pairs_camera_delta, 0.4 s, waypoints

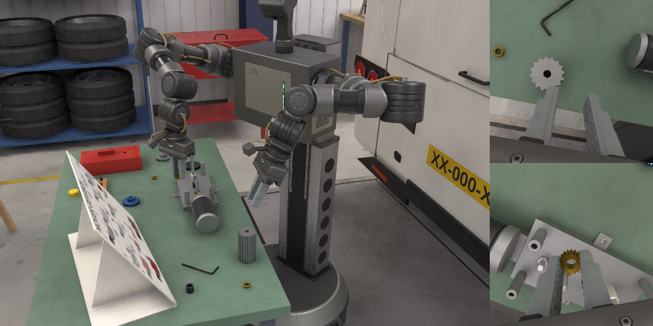R -209 34 1471, 1 89 45, -82 -25 52, 19. L 24 94 1219, -40 86 31, -24 -43 87, 27. Base. Camera 1633, -1 -90 -45

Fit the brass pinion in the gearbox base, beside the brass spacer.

R: position x=+50 y=+9 z=+4 rotation rx=+0.0 ry=-13.9 rz=-7.2 grip=-18 | L: position x=+0 y=+0 z=+0 rotation rx=+0.1 ry=-0.2 rz=+0.4 | base forward=+0 left=+0 turn_left=+0.1
